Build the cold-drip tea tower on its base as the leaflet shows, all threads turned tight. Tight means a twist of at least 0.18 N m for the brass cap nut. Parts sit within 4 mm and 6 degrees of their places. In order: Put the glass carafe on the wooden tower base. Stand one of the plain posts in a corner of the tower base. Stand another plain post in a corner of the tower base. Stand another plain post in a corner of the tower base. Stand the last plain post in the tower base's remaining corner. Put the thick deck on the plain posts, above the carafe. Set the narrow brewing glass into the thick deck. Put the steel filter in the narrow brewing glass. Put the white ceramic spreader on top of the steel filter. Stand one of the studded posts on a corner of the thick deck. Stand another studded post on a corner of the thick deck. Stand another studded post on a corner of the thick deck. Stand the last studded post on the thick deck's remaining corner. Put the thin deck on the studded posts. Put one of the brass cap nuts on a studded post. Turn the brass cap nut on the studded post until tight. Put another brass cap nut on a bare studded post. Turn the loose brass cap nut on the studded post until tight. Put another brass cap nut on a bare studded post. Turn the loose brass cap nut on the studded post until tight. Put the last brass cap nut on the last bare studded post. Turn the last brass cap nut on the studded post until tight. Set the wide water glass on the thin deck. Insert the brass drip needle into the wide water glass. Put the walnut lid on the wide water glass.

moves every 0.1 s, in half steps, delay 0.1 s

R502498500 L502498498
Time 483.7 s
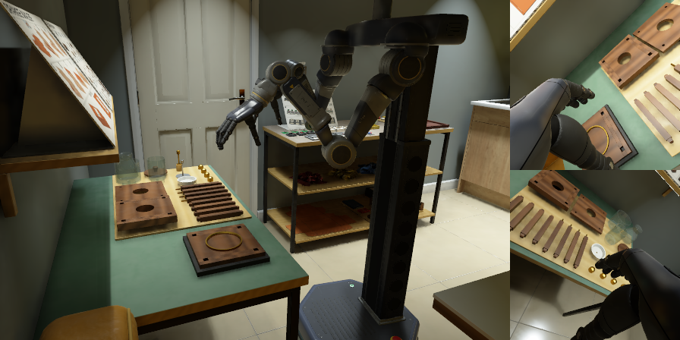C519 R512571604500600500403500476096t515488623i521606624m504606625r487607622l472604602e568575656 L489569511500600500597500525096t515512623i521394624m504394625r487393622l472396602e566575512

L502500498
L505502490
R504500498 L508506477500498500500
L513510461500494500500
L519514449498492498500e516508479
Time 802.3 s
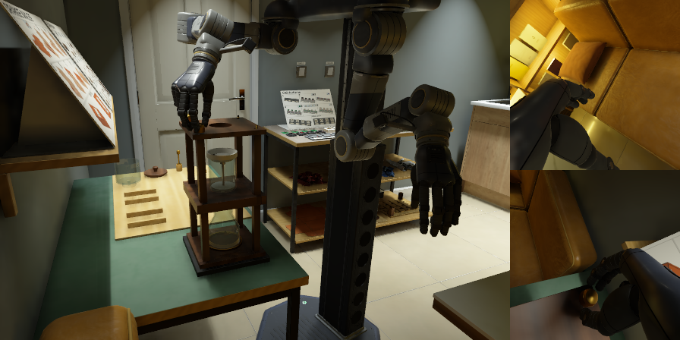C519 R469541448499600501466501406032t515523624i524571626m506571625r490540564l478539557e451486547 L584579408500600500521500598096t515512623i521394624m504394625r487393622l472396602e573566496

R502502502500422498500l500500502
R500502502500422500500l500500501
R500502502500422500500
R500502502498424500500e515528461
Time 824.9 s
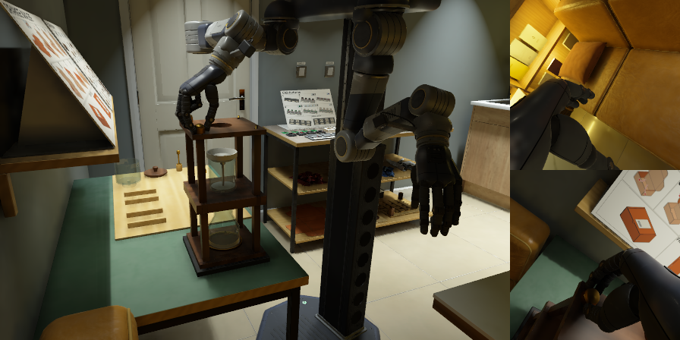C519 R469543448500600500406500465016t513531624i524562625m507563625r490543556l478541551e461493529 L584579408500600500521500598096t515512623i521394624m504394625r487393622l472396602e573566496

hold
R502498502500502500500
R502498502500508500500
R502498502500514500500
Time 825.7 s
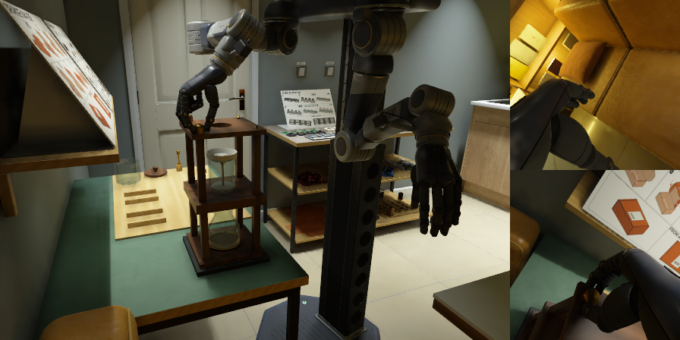C519 R469543448500600500403500477016t515531624i524562625m507563625r490543556l478541551e463493526 L584579408500600500521500598096t515512623i521394624m504394625r487393622l472396602e573566496

R500498504
hold
hold
R502498502500510500500
R502498502500518500500
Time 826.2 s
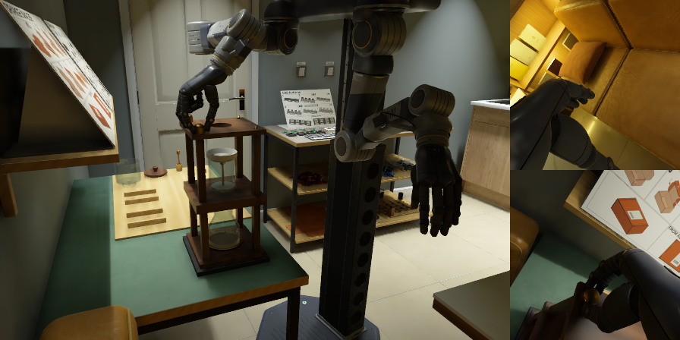C519 R469543448500600500402500478016t515531624i524562625m507563625r490543556l478541551e463493526 L584579408500600500521500598096t515512623i521394624m504394625r487393622l472396602e573566496

R502498502500514500500
R500498504
hold
hold
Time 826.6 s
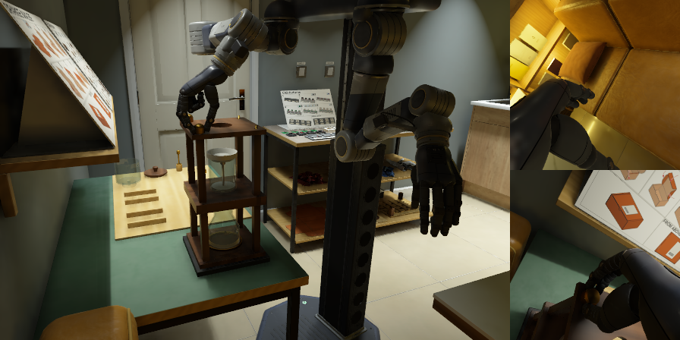C519 R469543448500600501401500486016t514531624i524562625m507563625r490543556l478541551e465494524 L584579408500600500521500598096t515512623i521394624m504394625r487393622l472396602e573566496

Rt505517495i498492498m499492497
Rt500502500i500499500m500499500
Rt500499500i500501500m500501500
Rt501498500i500503500m500502500
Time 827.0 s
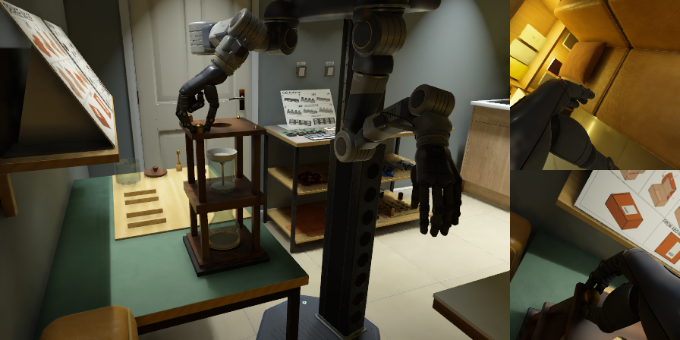C519 R469543448500600501401500486019t513529624i524563625m507564626r490543556l478541551e465493524 L584579408500600500521500598096t515512623i521394624m504394625r487393622l472396602e573566496

Rt501498500i500504500m500504500
Rt501494500i500507500m500507500r500499502l500499501
Rt501494500r500498503l500499503
Rt501496500r500497504
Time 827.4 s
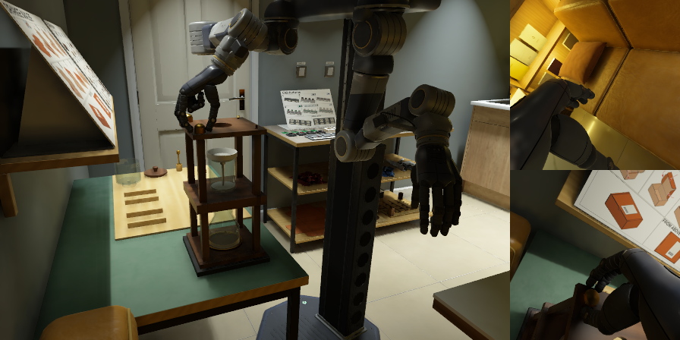C519 R469543448500600501401500486030t514524624i524569625m507569625r490542557l478541551e465493524 L584579408500600500521500598096t515512623i521394624m504394625r487393622l472396602e573566496

Rr500499506l501499506
Rl501500504
Ri499500500r500500504
Rt500501500l500500502
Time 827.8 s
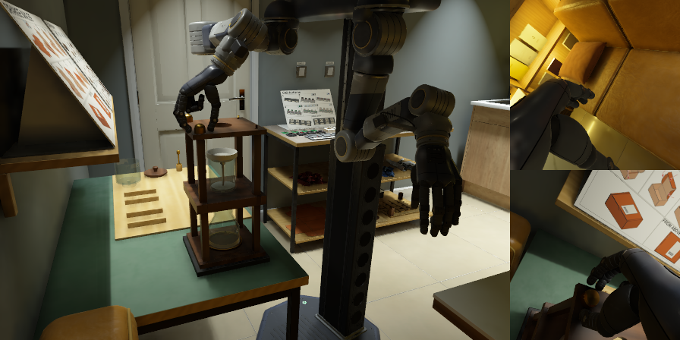C519 R469543448500600501401500486034t515522624i524571625m507571625r490541563l478540557e465494524 L584579408500600500521500598096t515512623i521394624m504394625r487393622l472396602e573566496

Rr500500502
hold
Rr500500501
R502490504t500497500i500503500m500503500l501499501
R499470506498502500500e500478502
R498462524498506500500
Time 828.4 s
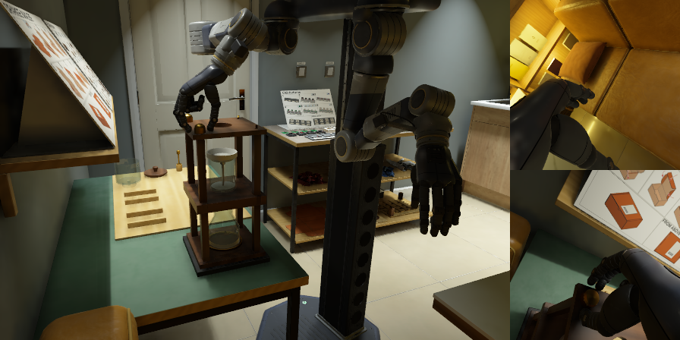C519 R469542448500600501401500486035t515522624i523572625m507572625r490540566l478539559e465493524 L584579408500600500521500598096t515512623i521394624m504394625r487393622l472396602e573566496

R493468558500514500500
R488480585500520500500e466486545
R485488601500522500500e463464557
R484494607500524500500e466442565
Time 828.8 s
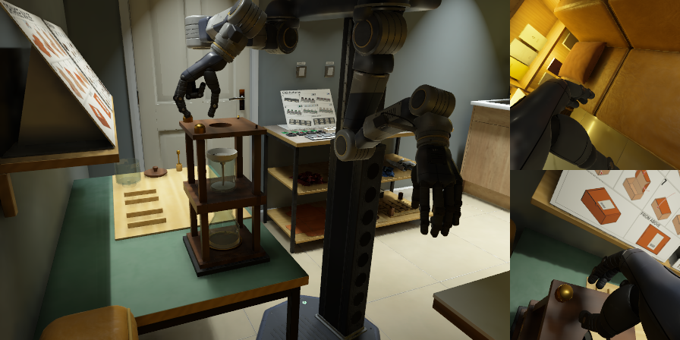C519 R468536458500600500400500496039t515520624i523574625m507574626r490540566l479539560e460489530 L584579407500600500521500598096t515512623i521394624m504394625r487393622l472396602e572565497

R486498607500526500500e474434566
R486498607502526500500e482426569
R486502607502526498500e486436571
R486508607502526498500e483468573
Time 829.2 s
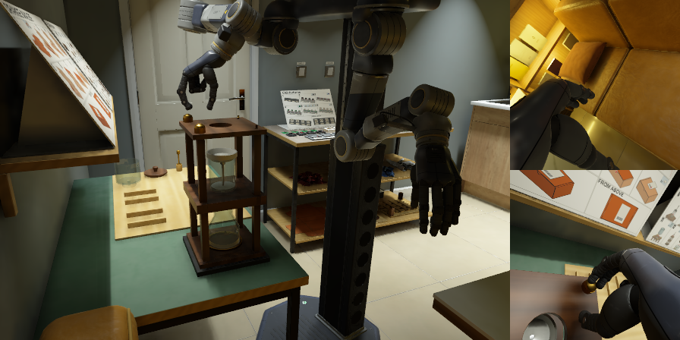C519 R464535481499600499401499514039t515520624i523574625m507574626r490540566l479539560e454475545 L584579408500600500521500598096t515512623i521394624m504394625r487393622l472396602e573566496

R484514607502526498500e488478569
R485520605500526500500e492474572
R487528603500526500500e492484572
R489536599502524498500e492502566
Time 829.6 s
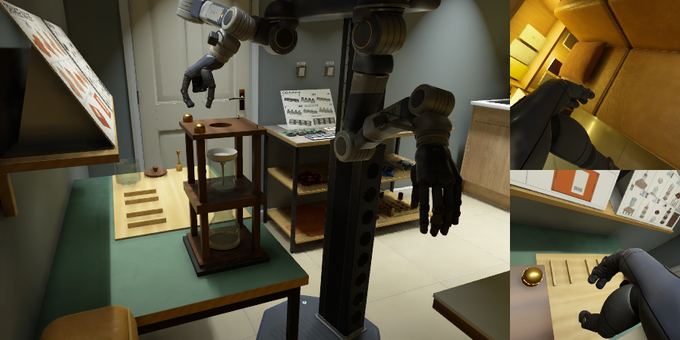C519 R461538504499600499406499533039t515520624i523574625m507574626r490540566l479539560e451468561 L584579408500600500521500598096t515512623i521394624m504394625r487393622l472396602e573566496

R488544595502522498500e492514566
R488548591500522500500e492520568
R488550589500522500500e496520564
R488552589502522500500e498520564
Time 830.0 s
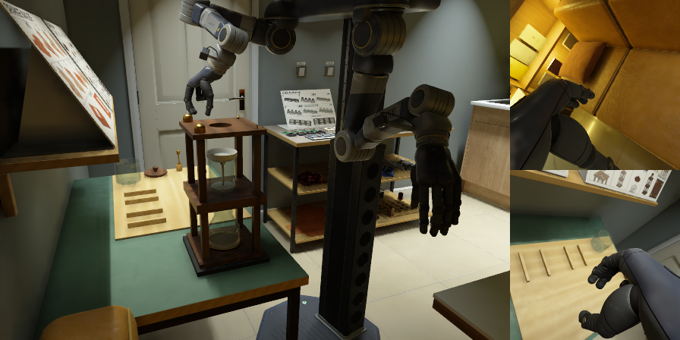C519 R458547525500600499413500549039t515520624i523574625m507574626r490540566l479539560e450470576 L584579408500600500521500598096t515512623i521394624m504394625r487393622l472396602e573566496

R490552589502522500500e502522564
R490552589500522500500e508520567
R490552589500522500500e514528571
R490552589500522500500e517532576
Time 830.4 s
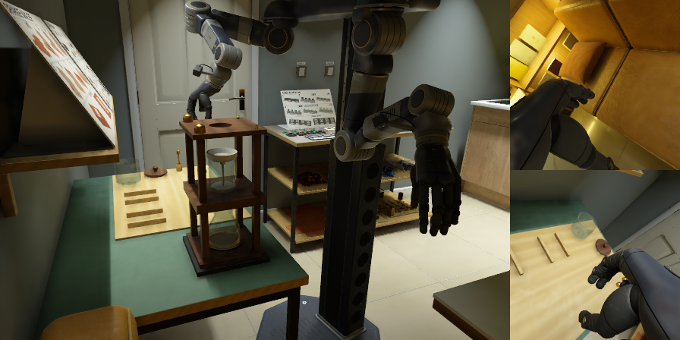C519 R455559545500600499422500563039t515520624i523574625m507574626r490540566l479539560e451475591 L584579408500600500521500598096t515512623i521394624m504394625r487393622l472396602e573566496

R490552589500520500500e524528574
R488552589502520502500e531544585
R488552589502522502500e546568596
R490552589500522500500e563576602
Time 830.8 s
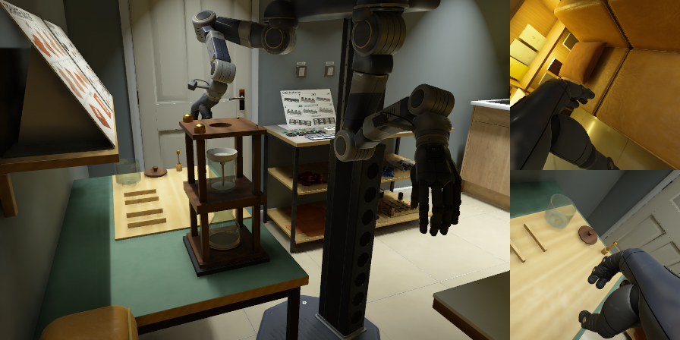C519 R453571564500600500434500575039t515520624i523574625m507574626r490540566l479539560e456483609 L584579408500600500521500598096t515512623i521394624m504394625r487393622l472396602e573566496

R490552589500522500500e576572593
R490552587500522500500e577558577
R488552587500522502500e573544559
R488552587502522502500
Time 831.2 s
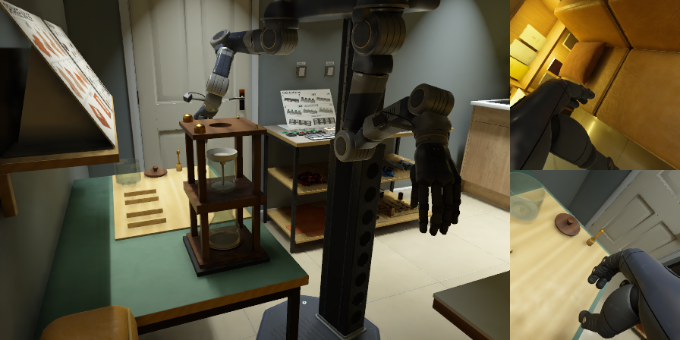C519 R449585587500600499449501586039t515520624i523574625m507574626r490540566l479539560e476500632 L584579408500600500521500598096t515512623i521394624m504394625r487393622l472396602e573566496

R490550587502520500500
R490550587500520500500
R490552587500522502500e534508519
R488552589500522502500
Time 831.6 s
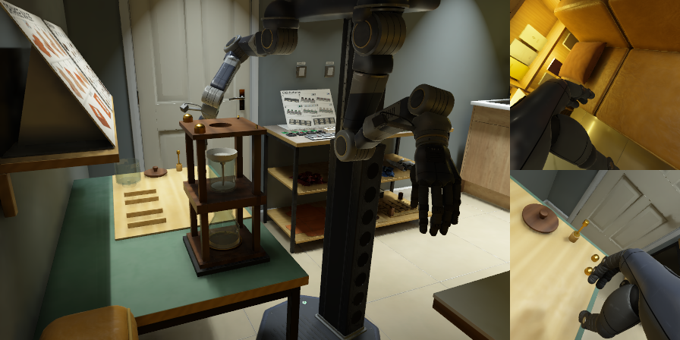C519 R447595604500600499462501592039t515520624i523574625m507574626r490540566l479539560e484502638 L584579408500600500521500598096t515512623i521394624m504394625r487393622l472396602e573566496

R488550589500522500500
R490550587500522500500
R490550587500522500500e516520503
R491552580500520500500e504524496
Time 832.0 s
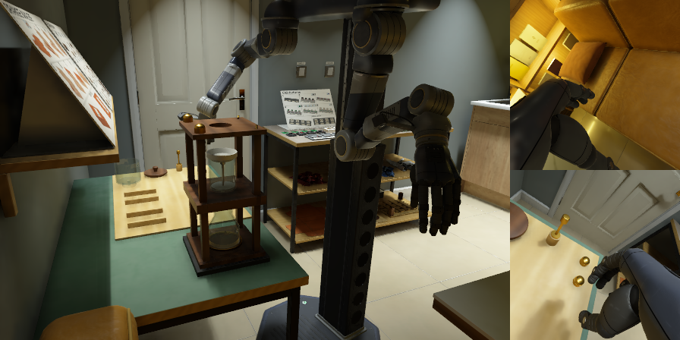C519 R444607624500600499478501597039t515520624i523574625m507574626r490540566l479539560e491506640 L584579408500600500521500598096t515512623i521394624m504394625r487393622l472396602e573566496

R492556564502514500500
R496556542502510502500
R498546520502506502500
R501528506
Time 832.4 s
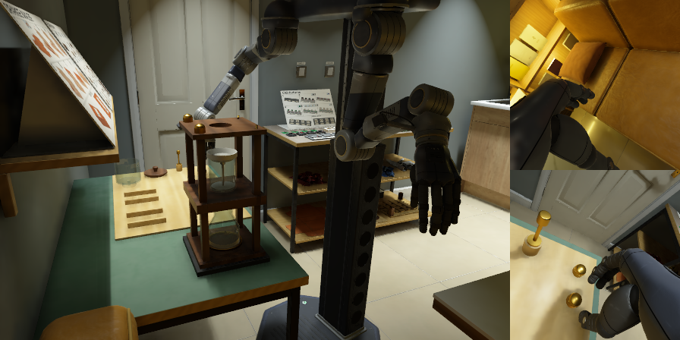C519 R442620638500600499489501599039t515520624i523574625m507574626r490540566l479539560e492513639 L584579408500600500521500598096t515512623i521394624m504394625r487393622l472396602e573566496

R502512500
R502500500500500500500
hold
hold
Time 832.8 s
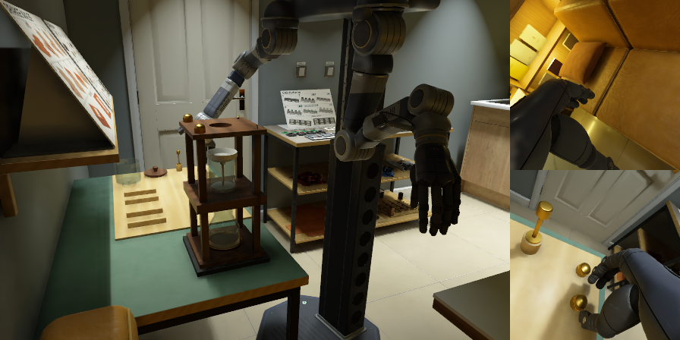C519 R442624639500600500490500600039t515520624i523574625m507574626r490540566l479539560e492516637 L584579408500600500521500598096t515512623i521394624m504394625r487393622l472396602e573566496

hold
hold
R502500496
hold
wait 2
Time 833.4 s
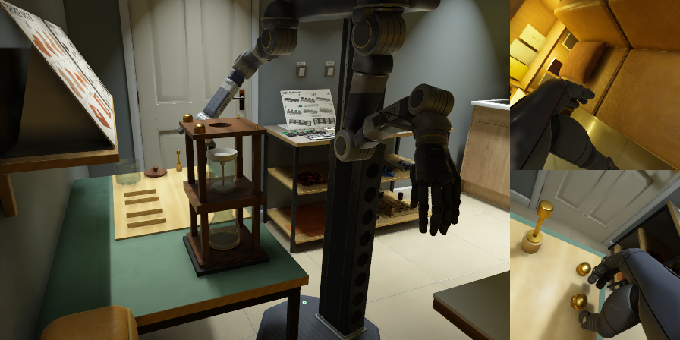C519 R442624638500600500491500600039t515520624i523574625m507574626r490540566l479539560e492516637 L584579408500600500521500598096t515512623i521394624m504394625r487393622l472396602e573566496

R502510498
R502522498e491512491
R502524500
R502522500
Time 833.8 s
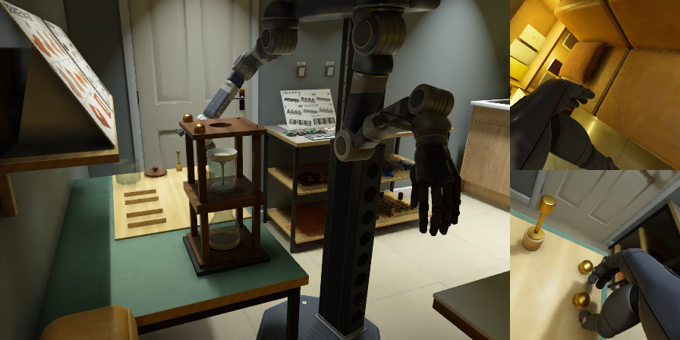C519 R442627638500600500491500600039t515520624i523574625m507574626r490540566l479539560e491518636 L584579408500600500521500598096t515512623i521394624m504394625r487393622l472396602e573566496

R502522498
R502518500e507522493
R502510500e508516497
hold
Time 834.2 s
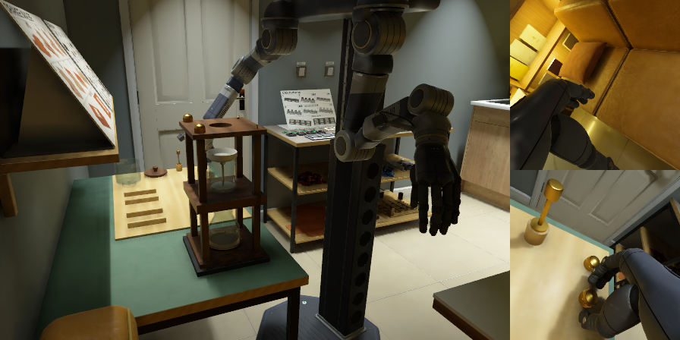C519 R442632638500600500490500600039t515520624i523574625m507574626r490540566l479539560e491522634 L584579408500600500521500598096t515512623i521394624m504394625r487393622l472396602e573566496

hold
hold
Rt500505500i500496500m500495500
Ri500495500
Rt500505500i500495500m500494500
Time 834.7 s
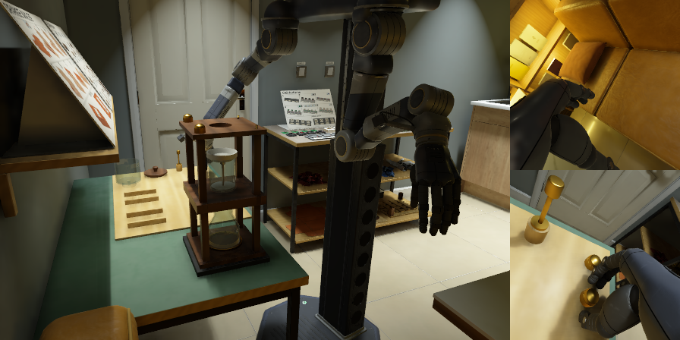C519 R442632638500600500490500600037t515521624i523573625m507573626r490540566l479539560e491523634 L584579408500600500521500598096t515512623i521394624m504394625r487393622l472396602e573566496

Rt500504500i500495500m500494500
Rt500504500i500495500m500494500
Rt500504500i500495500m500494500
Rt500504500i500495500m500494500
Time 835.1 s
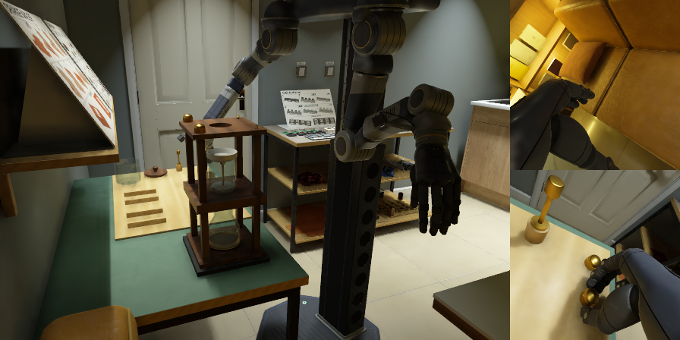C519 R442632638500600500490500600024t515527624i523566625m507565626r490540566l479539560e491523634 L584579408500600500521500598096t515512623i521394624m504394625r487393622l472396602e573566496

Rt500499500i500495500m500499500
Rt500505499i500498499m500498498
Rt501511497i499497498m499496497r500500497l500500498
Rt501514496i499496498m499495497l501500497
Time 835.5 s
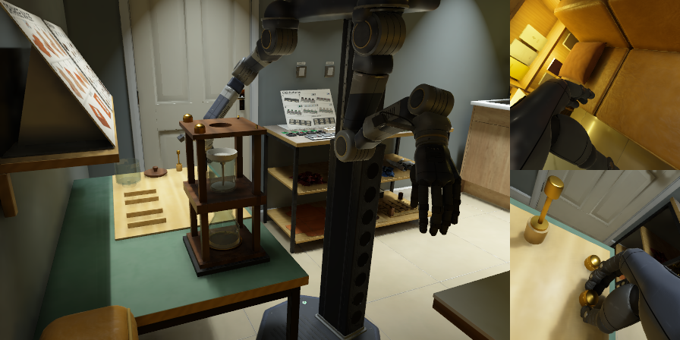C519 R442632638500600500491500600021t515527625i524563626m507562626r490540566l479539560e491523634 L584579408500600500521500598096t515512623i521394624m504394625r487393622l472396602e573566496

Rr500500497
Ri499494498m500494498r500500497l501501497
Rr500500497
Ri499493498r500500497l500500498
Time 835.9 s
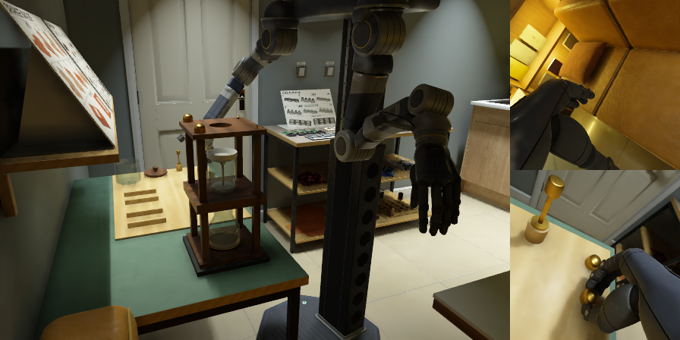C519 R442632638500600500490500600018t515529624i523564625m506562625r490540562l479539556e491523634 L584579408500600500521500598096t515512623i521394624m504394625r487393622l472396602e573566496

R502494500t501512497r500500497l500500498
R502478500t501513497l500500498
R502458496500498500500r500501497l500501498
R504442482500494500500l500501498
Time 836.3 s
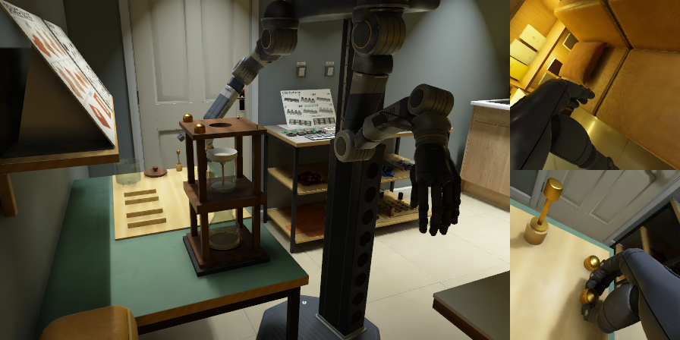C519 R442631638500600500490500600018t515529624i523563625m506562625r490540559l479540553e491522635 L584579408500600500521500598096t515512623i521394624m504394625r487393622l472396602e573566496

R507432464500486500500e504452520
R509432441500476500500e497450516
R509436422500470500500r500501499l500501499e489458507
R510440415500466500500e488464503
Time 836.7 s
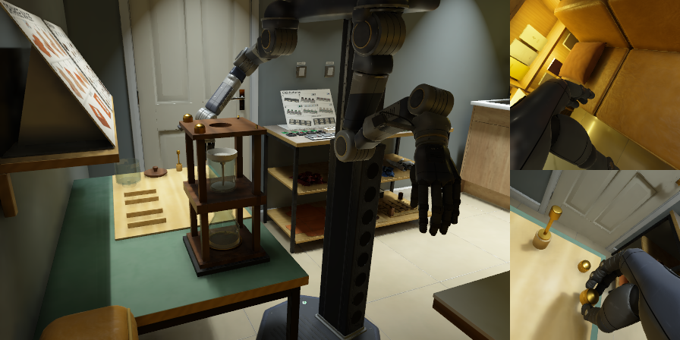C519 R443617631500600500480500598018t515529624i523563625m506562625r490541557l479541551e492512639 L584579408500600500521500598096t515512623i521394624m504394625r487393622l472396602e573566496

R510440413500466500500e484466501
R510440413500466500500t500513496r499502499e478470496
R510440413500466500500e474470494
R512440413500466500500e473472492
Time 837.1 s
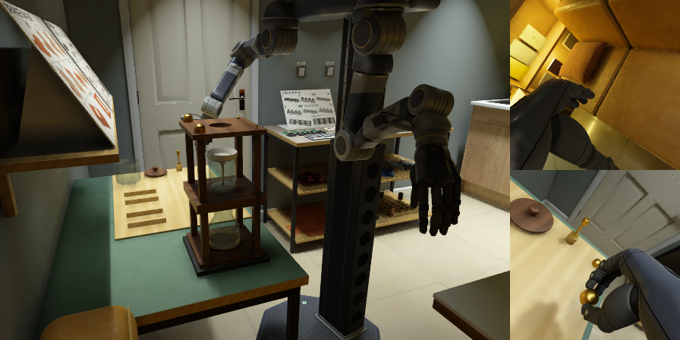C519 R444603612500600500455500589018t515529624i523563625m506562625r490542556l478542551e489504639 L584579408500600500521500598096t515512623i521394624m504394625r487393622l472396602e573566496

R510438415500466500500e469476485
R510438415500466500500e465472485
R512440415498466500500e462474477
R510440413498466500500e462478477
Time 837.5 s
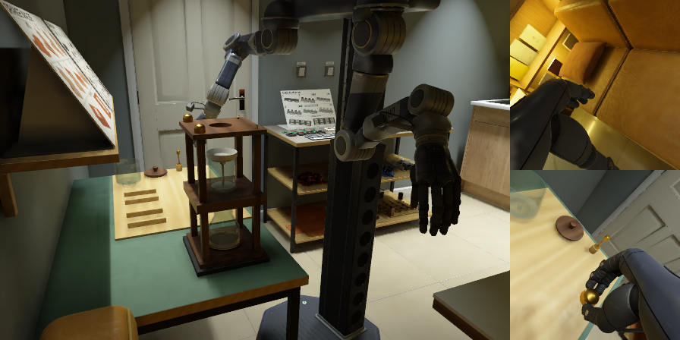C519 R446590593500600500433500575018t515530624i523563625m506562625r490543555l478542551e481499636 L584579408500600500521500598096t515512623i521394624m504394625r487393622l472396602e573566496

R510440413500466500500e456480470
R512440415500466500500e455480464
R510440415500466500500e455478460 Le500502498
R510438415500466500500e456478456 Le500498498
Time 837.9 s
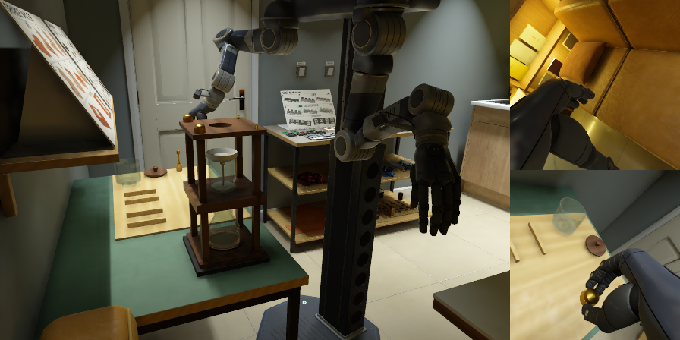C519 R448577573500600500416500555018t515530624i523563625m506562625r490543555l478542551e472494629 L584579408500600500521500598096t515512623i521394624m504394625r487393622l472396602e573566496

R512438415500466500500e456474452
R514440415500464500500e460478450
R514440415500464500500e462474450
R515438417498466500500e468472449
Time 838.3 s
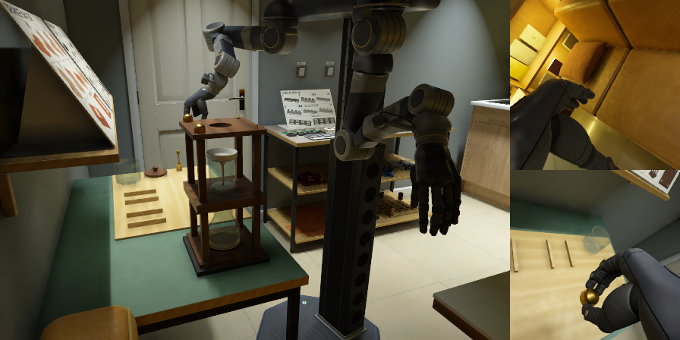C519 R450563554500600501405499530018t515530624i523563625m506562625r490543555l478542551e462489619 L584579408500600500521500598096t515512623i521394624m504394625r487393622l472396602e573566496

R517436417498466500500e472470449
R521436420500464500500e474470450
R523436422500464500500e478470450
R531438426498464500500e484472452
